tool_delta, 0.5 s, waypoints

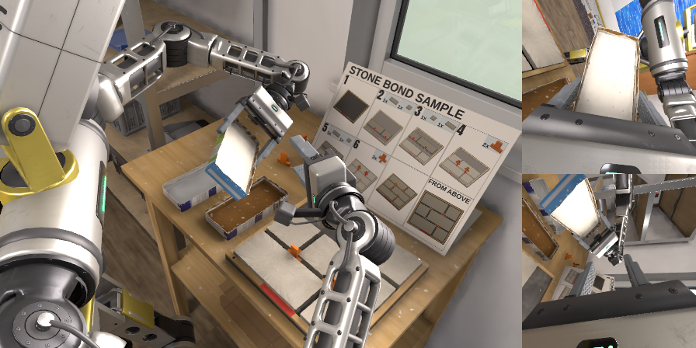R 66 436 539, -35 9 93, -15 -99 4, 52. L -44 516 677, -58 37 -72, -65 -74 15, 93. Base. Camera 726, 0 66 75, 100 0 0

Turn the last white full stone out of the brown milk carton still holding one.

R489496528500493466500 L610490506499518459486 B500500500
